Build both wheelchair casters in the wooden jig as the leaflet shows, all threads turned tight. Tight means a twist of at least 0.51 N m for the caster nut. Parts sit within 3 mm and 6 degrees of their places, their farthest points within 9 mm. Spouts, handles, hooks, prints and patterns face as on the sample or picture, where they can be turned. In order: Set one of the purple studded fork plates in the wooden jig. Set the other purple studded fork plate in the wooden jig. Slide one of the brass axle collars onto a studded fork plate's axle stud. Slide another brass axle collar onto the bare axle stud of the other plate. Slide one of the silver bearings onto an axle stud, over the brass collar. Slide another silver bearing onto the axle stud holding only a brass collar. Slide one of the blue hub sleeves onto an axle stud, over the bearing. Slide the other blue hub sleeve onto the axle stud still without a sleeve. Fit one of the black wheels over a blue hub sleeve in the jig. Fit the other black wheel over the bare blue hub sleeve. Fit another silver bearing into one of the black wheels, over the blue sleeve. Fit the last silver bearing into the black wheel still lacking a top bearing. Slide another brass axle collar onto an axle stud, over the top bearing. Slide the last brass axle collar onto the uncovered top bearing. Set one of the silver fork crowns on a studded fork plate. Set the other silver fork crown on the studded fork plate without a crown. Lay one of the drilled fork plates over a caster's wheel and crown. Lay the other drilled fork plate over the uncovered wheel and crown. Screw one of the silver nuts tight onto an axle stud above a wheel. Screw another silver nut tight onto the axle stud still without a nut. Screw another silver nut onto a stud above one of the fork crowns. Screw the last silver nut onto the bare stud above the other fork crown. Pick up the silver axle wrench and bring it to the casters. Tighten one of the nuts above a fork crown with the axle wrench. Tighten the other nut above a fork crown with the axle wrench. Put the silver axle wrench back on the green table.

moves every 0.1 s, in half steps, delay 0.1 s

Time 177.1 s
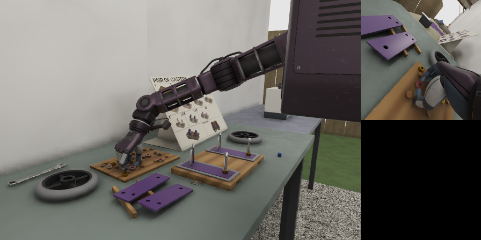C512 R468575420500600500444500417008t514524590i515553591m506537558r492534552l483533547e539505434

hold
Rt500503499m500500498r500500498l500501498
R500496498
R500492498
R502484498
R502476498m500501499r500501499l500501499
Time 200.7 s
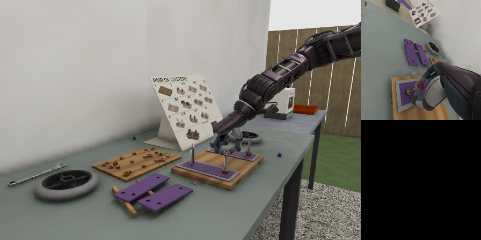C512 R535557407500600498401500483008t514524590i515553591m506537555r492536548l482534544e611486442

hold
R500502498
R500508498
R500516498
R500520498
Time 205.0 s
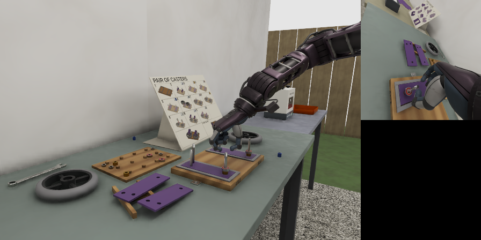C512 R535554407500600499401499484011t514522590i514556591m505537561r492534554l482533549e612484442

R544464546504538502500t500503500i500497500m500500499r500500499l500500499
R560482561506550501500t501500501i500501501m500500501r500500501l500500501
R569496572506558501500m500500501
R569500576508560499500
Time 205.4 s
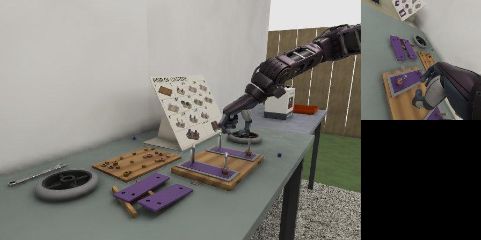C512 R543546416499600501400499508009t514523590i515554591m505537561r492534554l482533549e625482443

R569500576508562499500e563496488
R569500576508562497500
R567500574508560497500
R567500576508560497500
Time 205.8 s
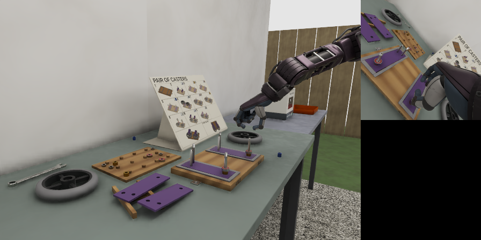C512 R558546432500600506413497550011t515523591i515556592m505537562r492534555l482533550e639482440

R565504572508558495500
R560512567508552495500
R544522548506540495500
R527528532504526498500
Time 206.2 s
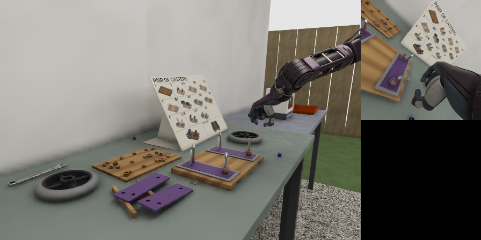C512 R572547448506599510440496580011t515522591i515556592m505537562r492534555l482533550e646482438

R511520513502512498500
hold
R500500498
R500500498500500500500
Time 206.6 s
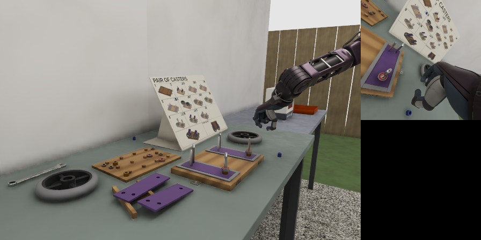C512 R576551452508599510450495587011t515522591i515556592m505537562r492534555l482533550e646483438

hold
B502499503
B506498511
B512495523
B519492535
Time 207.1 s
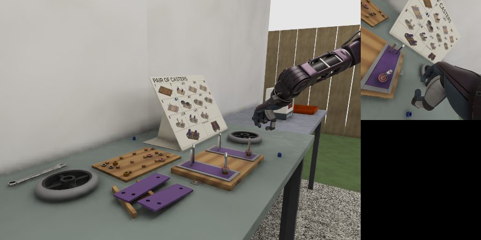C512 R574551452508599510449495586011t515522591i515556592m505537562r492534555l482533550e644483439

B525490546
R494502503 B529489555
B533487563
B537486569
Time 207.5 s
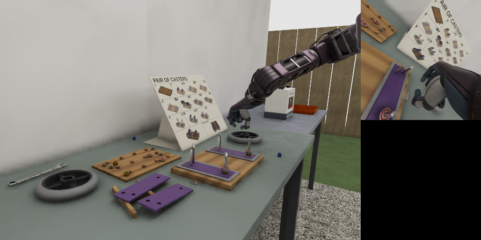C512 R550551455507599511438495578011t515522591i515556592m505537562r492534555l482533550e622483452

B540486573
B541485575
B540485576
B540486575
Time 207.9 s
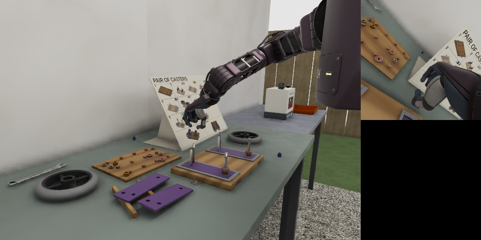C512 R511551453504599512423496563011t515522591i515556592m505537562r492534555l482533550e582483465

B538486571
B535487565
B531488557
B526490548
